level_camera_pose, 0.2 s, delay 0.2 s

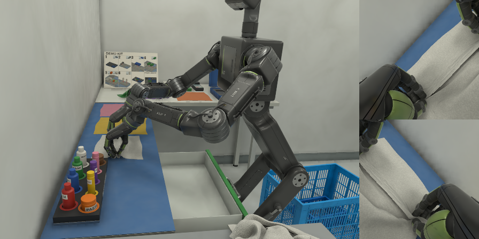R -249 506 1240, 3 100 1, -92 3 -40, 1, tips 16 44 121, 21 58 124, 4 63 124, -12 59 121, -28 61 109. L -221 506 1060, 1 100 -1, 100 -1 -7, 0, tips 16 -44 121, 21 -57 124, 4 -60 124, -12 -57 122, -27 -59 109. Base. Camera 1321, 2 32 95, 100 -5 0
R438627560503600501408503460001t500500500i500500500m500500500r500500500l500500500 L445627515501600499600499493000t500500500i500500500m500500500r500500500l500500500 B500500500

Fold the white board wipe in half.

R438626560503600501408503460001t501511496i499491497m500498500r500499500l500499500 Lt501488495i499510497m500503499r500502500l500502500
